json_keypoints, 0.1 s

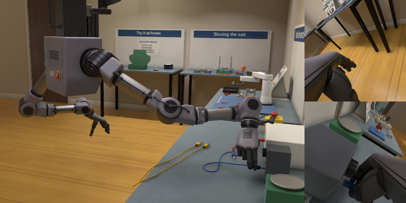R 393 -752 833, 12 -5 -99, -84 -54 -7, 8, tips 13 35 124, 21 59 126, 5 57 125, -12 43 55, -28 40 51. L 297 336 688, 0 0 -100, -100 1 0, 96, tips 15 12 123, 26 -105 124, 5 -106 125, -16 -106 122, -40 -102 103. Base. Camera -580 -1458 1301, 57 80 -20, 82 -58 2
{"right": {"points": [379.3, -745.8, 951.6, 404.8, -744.2, 833.5, 381.6, -759.1, 831.5], "thumb": [13.2, 35.2, 124.3], "index": [21.5, 58.9, 125.9], "middle": [5.0, 56.8, 125.0], "ring": [-11.8, 43.0, 55.4], "little": [-27.8, 40.2, 50.9]}, "left": {"points": [296.8, 335.6, 808.4, 238.7, 336.1, 688.4, 354.7, 335.1, 688.3], "thumb": [15.0, 12.0, 123.1], "index": [25.9, -105.5, 124.4], "middle": [5.0, -106.2, 125.3], "ring": [-16.1, -106.3, 121.7], "little": [-39.7, -102.0, 103.2]}, "base": [0.0, 0.0, 0.000]}

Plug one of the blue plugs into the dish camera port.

{"right": {"points": [384.3, -751.1, 954.4, 407.5, -752.5, 836.3, 390.8, -763.4, 834.8], "thumb": [16.9, 56.4, 116.7], "index": [20.5, 46.9, 121.7], "middle": [5.0, 48.3, 120.8], "ring": [-11.7, 43.1, 55.4], "little": [-27.5, 40.3, 50.9]}, "left": {"points": [298.1, 334.1, 808.3, 240.2, 334.5, 688.3, 356.2, 333.4, 688.4]}, "base": [0.0, -0.2, 0.000]}
